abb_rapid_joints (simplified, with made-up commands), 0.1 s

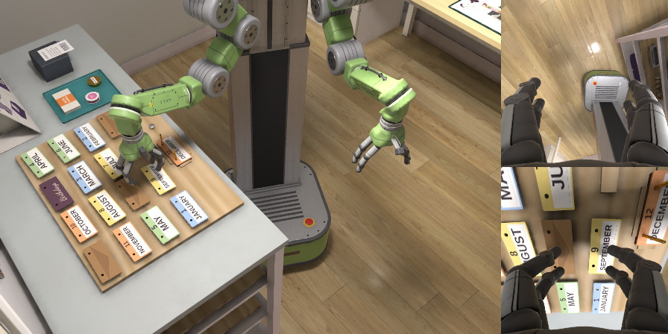R joints 53 -38 78 72 119 149 -51, 275 -461 85, -1 0 -100, -45 89 1, 68, tips 18 -42 146, 18 42 147, -18 42 147, -18 -42 146. L joints 7 -42 81 75 63 -151 146, 395 235 99, 0 0 -100, 0 -100 0, 126, tips 18 74 147, 18 -74 147, -18 -74 147, -18 74 147. Torso joints 706. Base. Camera 1338 -324 1285, -64 11 -76, 20 98 -2
T_ROB_R: MoveAbsJ [53.3,-37.5,78.0,71.9,118.8,148.7,-51.1], v10, fine, tool0;
T_ROB_R: g_MoveTo 68.0;
T_ROB_R: Set_thumb [18.4,-41.7,146.4];
T_ROB_R: Set_index [18.4,42.3,146.7];
T_ROB_R: Set_middle [-18.4,42.3,146.6];
T_ROB_R: Set_ring [-18.4,-41.7,146.5];
T_ROB_L: MoveAbsJ [6.8,-41.7,80.9,74.8,62.6,-150.9,145.6], v10, fine, tool0;
T_ROB_L: g_MoveTo 126.1;
T_ROB_L: Set_thumb [18.4,74.0,146.6];
T_ROB_L: Set_index [18.4,-74.1,146.5];
T_ROB_L: Set_middle [-18.4,-74.1,146.5];
T_ROB_L: Set_ring [-18.4,74.1,146.5];
Set_torso [706.1];
Set_base [0.0,0.0,0.0];

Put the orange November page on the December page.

T_ROB_R: MoveAbsJ [48.2,-25.0,71.6,65.5,121.1,146.3,-43.9], v500, fine, tool0;
T_ROB_R: Set_thumb [18.4,-41.8,146.4];
T_ROB_R: Set_index [18.4,42.0,146.6];
T_ROB_R: Set_middle [-18.4,42.0,146.5];
T_ROB_R: Set_ring [-18.4,-42.0,146.5];
T_ROB_L: MoveAbsJ [6.8,-41.8,81.2,74.6,62.6,-151.1,145.8], v20, fine, tool0;
Set_base [0.1,0.2,0.0];
